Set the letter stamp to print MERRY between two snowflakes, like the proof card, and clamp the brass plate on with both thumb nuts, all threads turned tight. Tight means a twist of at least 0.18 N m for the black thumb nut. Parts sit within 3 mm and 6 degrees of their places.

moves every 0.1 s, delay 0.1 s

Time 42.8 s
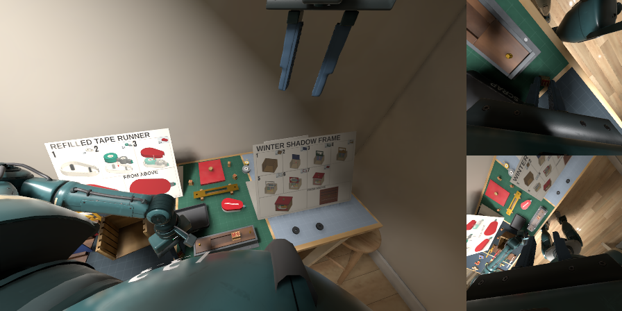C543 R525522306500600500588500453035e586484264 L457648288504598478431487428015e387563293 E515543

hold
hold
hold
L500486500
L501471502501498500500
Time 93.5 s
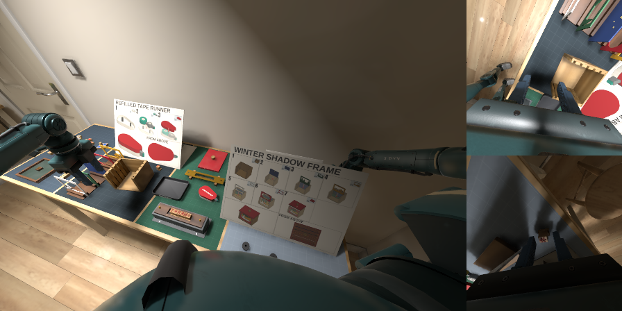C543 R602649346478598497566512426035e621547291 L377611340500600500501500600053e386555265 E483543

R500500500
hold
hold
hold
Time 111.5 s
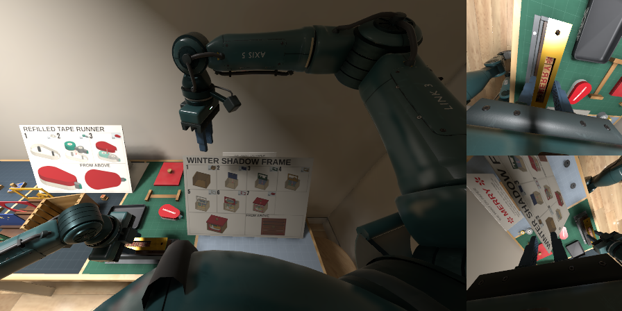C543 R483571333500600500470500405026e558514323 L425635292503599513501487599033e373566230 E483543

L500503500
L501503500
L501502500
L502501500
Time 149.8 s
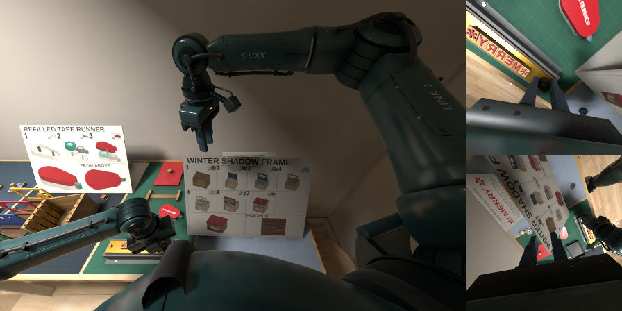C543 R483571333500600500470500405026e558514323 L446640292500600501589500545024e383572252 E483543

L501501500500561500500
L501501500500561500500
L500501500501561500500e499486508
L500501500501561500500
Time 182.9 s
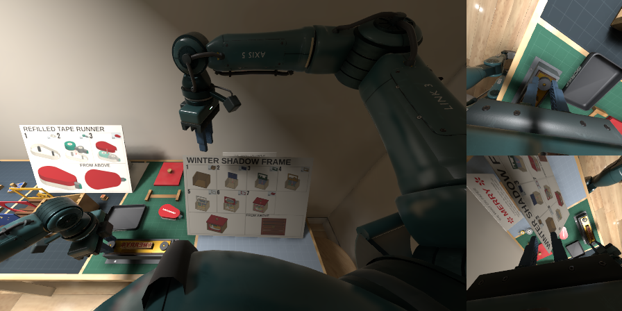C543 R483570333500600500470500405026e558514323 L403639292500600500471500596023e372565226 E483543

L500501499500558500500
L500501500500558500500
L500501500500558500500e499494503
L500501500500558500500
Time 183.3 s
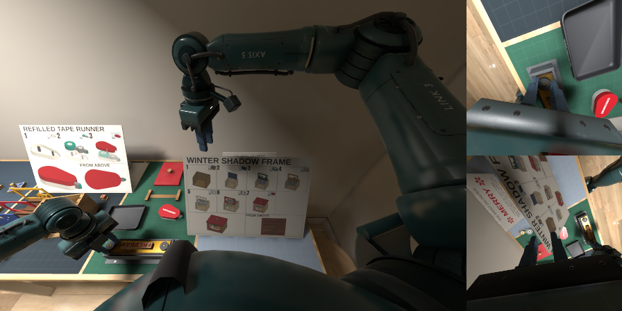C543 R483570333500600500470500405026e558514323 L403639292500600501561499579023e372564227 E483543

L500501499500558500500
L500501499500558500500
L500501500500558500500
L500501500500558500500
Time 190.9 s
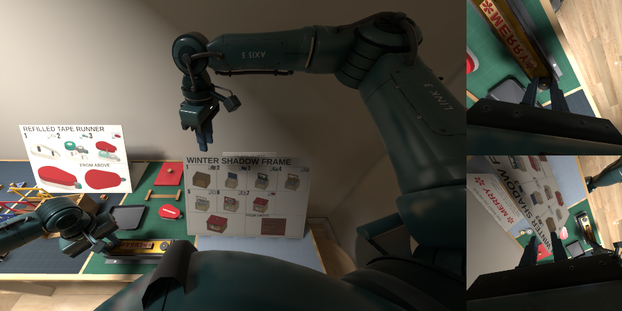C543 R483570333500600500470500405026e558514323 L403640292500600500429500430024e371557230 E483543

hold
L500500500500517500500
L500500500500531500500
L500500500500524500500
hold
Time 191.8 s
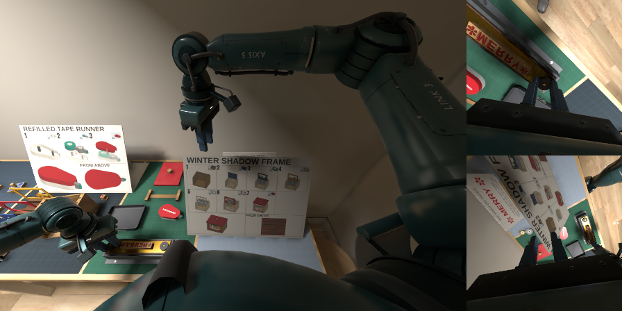C543 R483570333500600500470500405026e558514323 L403640292500600500411500454023e370557230 E483543

L500500500500530500500
L500500500500524500500
L500500500500511500500
hold
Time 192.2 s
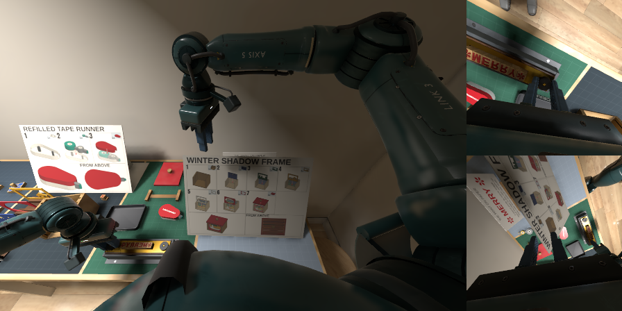C543 R483570333500600500470500405026e558514323 L403640292500600500402500480023e370557230 E483543

hold
L500500499500502500513
hold
hold
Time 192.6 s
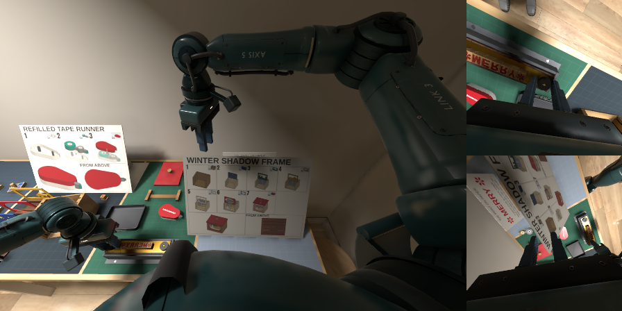C543 R483570333500600500470500405026e558514323 L403640292500600500402500482033e370557230 E483543

hold
hold
hold
L500487501
L499472500500500500510
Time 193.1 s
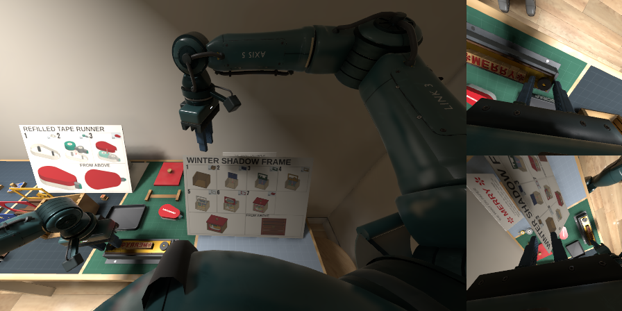C543 R483570333500600500470500405026e558514323 L403639292500600500402500483036e370557230 E483543

L495459499
L490453497
L487454496
L486459496
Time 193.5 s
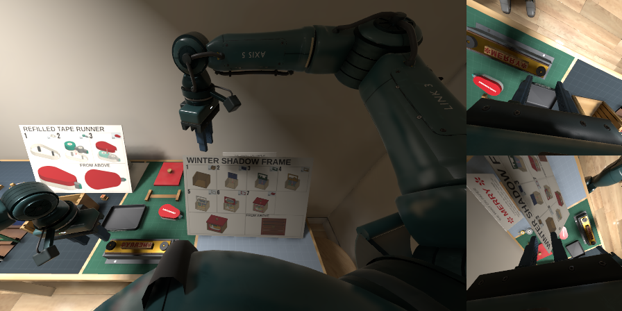C543 R483570333500600500470500405026e558514323 L400622291500600500402500483046e369551226 E483543

L488470497
L492479498
L496489499
hold
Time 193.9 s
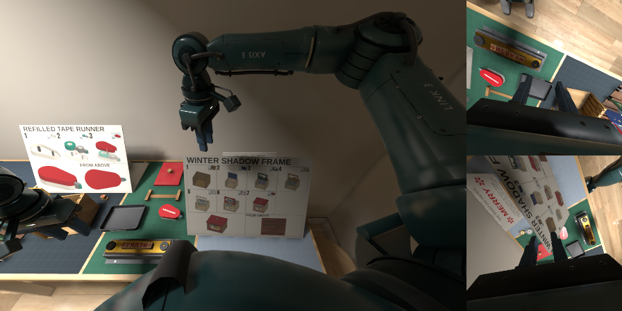C543 R483570333500600500470500405026e558514323 L396610290500600500402500483046e368547221 E483543

hold
hold
hold
hold
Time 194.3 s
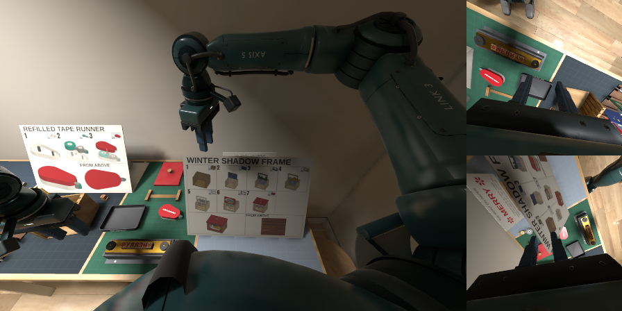C543 R483570333500600500470500405026e558514323 L396610290500600500402500483046e368546221 E483543

hold
hold
hold
hold
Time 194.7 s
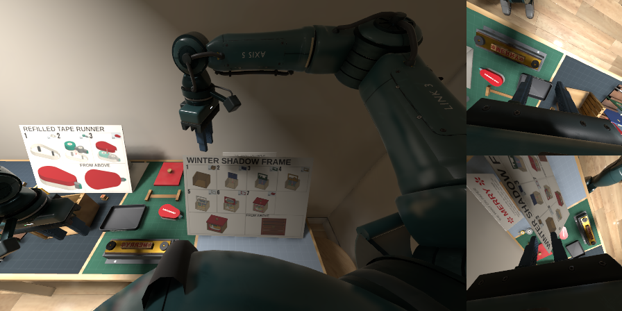C543 R483570333500600500470500405026e558514323 L396610290500600500402500483046e368546221 E483543

done
